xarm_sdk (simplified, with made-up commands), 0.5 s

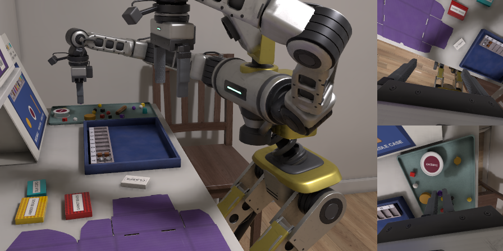R 448 -464 61, 0 0 -100, -18 -98 0, 13. L 378 205 263, 0 0 -100, 0 -100 0, 110. Base. Camera 674 960 456, -39 -86 -33, -92 40 2
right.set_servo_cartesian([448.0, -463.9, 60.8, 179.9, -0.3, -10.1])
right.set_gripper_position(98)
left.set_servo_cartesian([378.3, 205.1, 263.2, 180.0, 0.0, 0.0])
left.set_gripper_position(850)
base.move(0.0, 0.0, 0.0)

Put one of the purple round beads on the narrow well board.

right.set_servo_cartesian([453.1, -340.1, 67.5, 180.0, -0.1, -10.0])
right.set_gripper_position(0)
left.set_servo_cartesian([378.4, 205.2, 263.2, 180.0, 0.0, 0.0])
base.move(-0.1, 0.0, 0.0)
